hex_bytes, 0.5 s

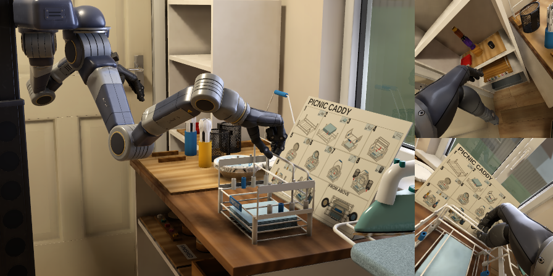R 159 349 1341, 33 94 12, 85 -35 40, 0, tips 15 37 124, 24 54 125, 6 52 124, -10 43 56, -22 41 51. L -296 353 2123, 0 100 0, -83 0 -55, 96, tips 15 12 123, 21 -106 124, 4 -106 125, -13 -107 122, -28 -104 102. Base. Camera 530, 0 23 97, 100 0 0

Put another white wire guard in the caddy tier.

7F27F17F87F78237EDFFF800800800800800800800800800800800800800800800800800800800800800000800800800800800800800800800800800800800800800800800800
